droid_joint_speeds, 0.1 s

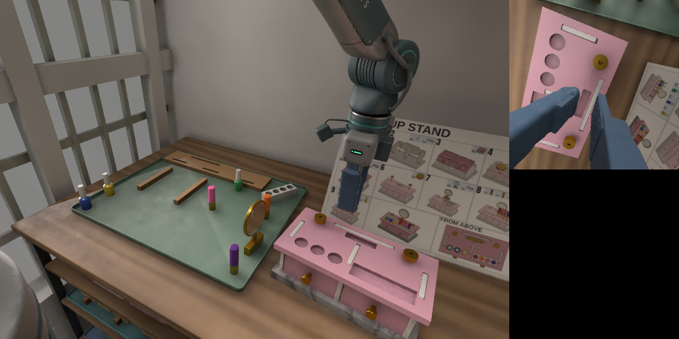R joints 28 48 81 -1 50 61, 599 -311 172, 0 -1 -100, 100 2 0, 20. Torso joints 298. Base. Camera 111 -376 483, 75 44 -49, 52 -85 4

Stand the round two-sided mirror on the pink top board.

[-0.25, -0.33, 0.68, 0.01, -0.36, -1.57, 0.78, 0.000, 0.000, 0.000, 0.00]
